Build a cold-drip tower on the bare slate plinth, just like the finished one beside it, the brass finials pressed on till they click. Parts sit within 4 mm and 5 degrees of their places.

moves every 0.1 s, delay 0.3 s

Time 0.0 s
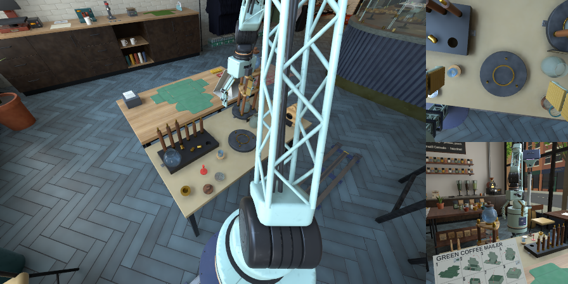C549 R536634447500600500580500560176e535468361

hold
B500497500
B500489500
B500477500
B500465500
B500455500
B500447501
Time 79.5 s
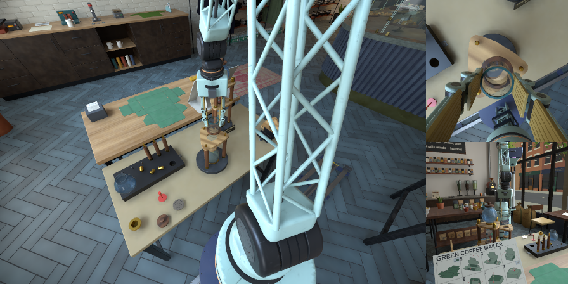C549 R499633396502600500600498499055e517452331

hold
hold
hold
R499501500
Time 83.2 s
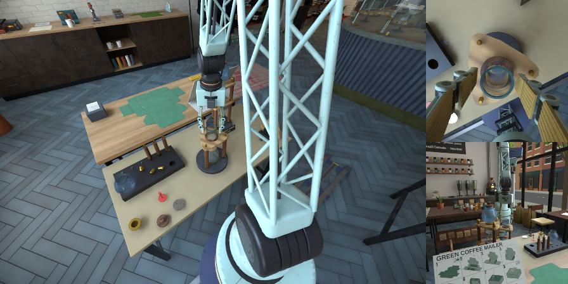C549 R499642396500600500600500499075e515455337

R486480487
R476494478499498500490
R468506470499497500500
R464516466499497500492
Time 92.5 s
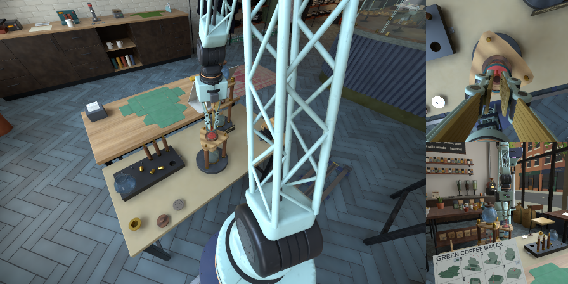C549 R499636396500600500597500525019e516453334

hold
R500499500
R500493500
R500485500
R501475500
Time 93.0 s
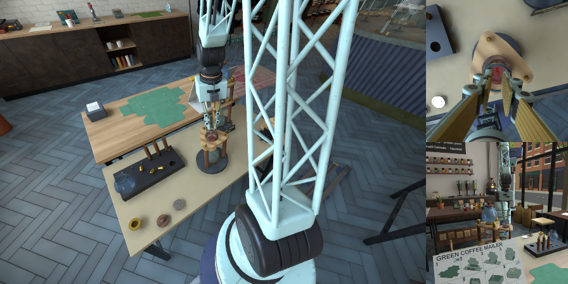C549 R499636396500600500597500525018e516453333

R500470501
R500474500
R500483500
R500495500
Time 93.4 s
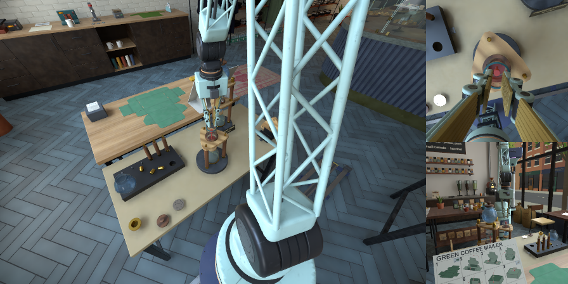C549 R499630396500600500597500525018e518451328

R500503500
hold
R500502500
R500500500
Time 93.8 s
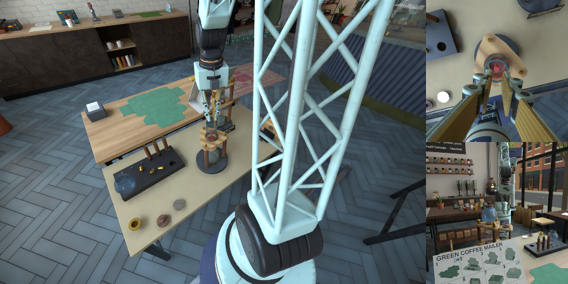C549 R499623396500600500597500525018e519448323

hold
hold
hold
R500498500
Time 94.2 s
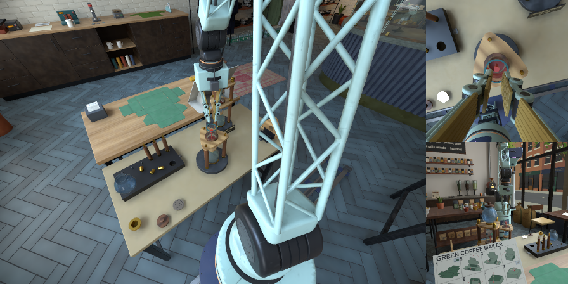C549 R499624396500600500597500525018e519449323

R500492500e500492500
R500483500e500483500
R500476501e500477499
R500473500e501476496
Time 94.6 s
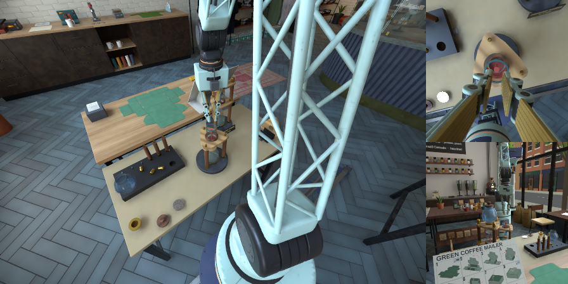C549 R499623396500600500597500525018e519449323

R500475500e501477497
R500479499e500479500
R500481500e500479501
R500481500e500480502
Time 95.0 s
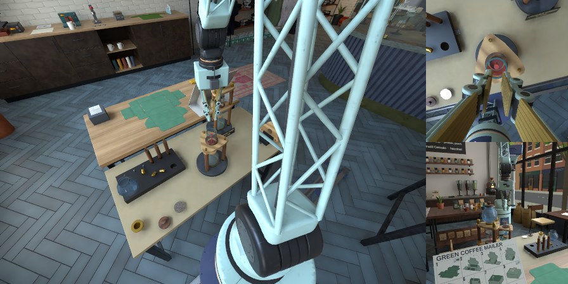C549 R499622397500600500597500525018e520448322

R500485500e499481505
Re499489505
hold
hold
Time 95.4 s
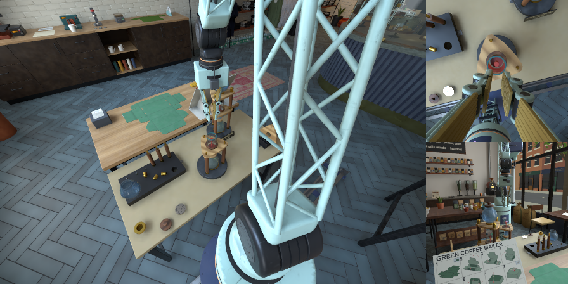C549 R499623396500600500597500525018e519448323

hold
hold
B500499500
B500490500
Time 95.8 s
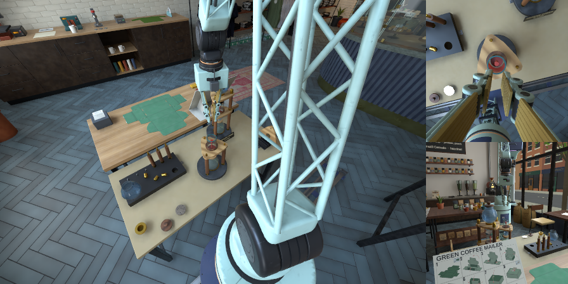C549 R499624396500600500597500525018e519449323

B500476500
B500460499
B499451499
B499449499
B500454499
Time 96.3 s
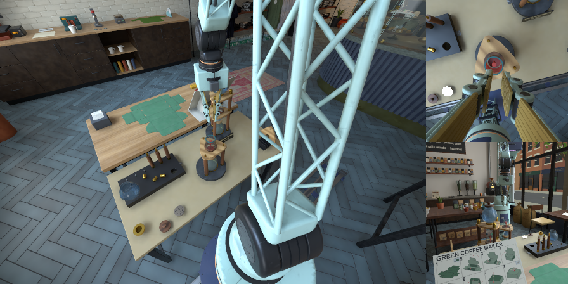C549 R499624396501600501597499525018e521449325

B500464499
B500480500
hold
hold
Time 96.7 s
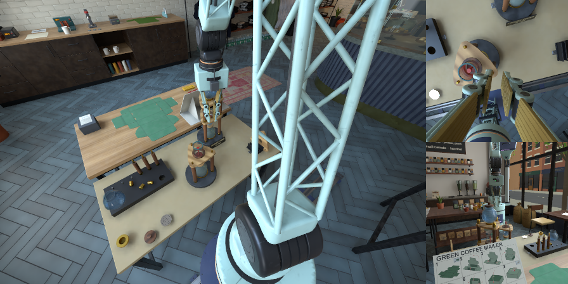C549 R499624396500600500597500525018e520449324

hold
hold
hold
hold
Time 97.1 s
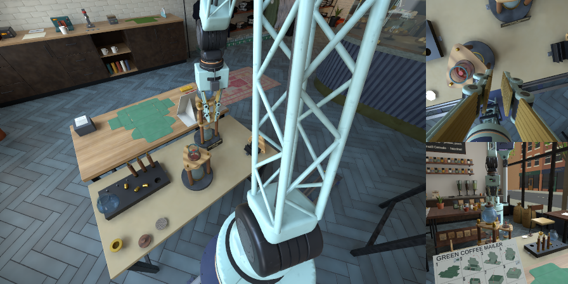C549 R499624396500600500597500525018e519449323

hold
hold
R496496498
R491494495500500500505
R481499489500499500500
